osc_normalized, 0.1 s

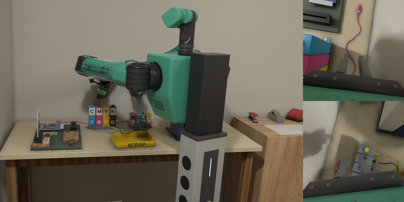R 566 -88 147, 2 -43 -90, -100 -7 1, 28. L 741 158 112, 14 39 -91, 93 -36 -1, 28. Base. Camera -1183 1019 637, 81 -55 -22, -55 -83 6

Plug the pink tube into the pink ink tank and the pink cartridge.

[0.072, 0.038, -0.003, 0.013, 0.002, -0.061, 0.48, 0.051, 0.133, -0.003, -0.006, -0.012, -0.002, 0.43, 0.000, 0.000, 0.000]
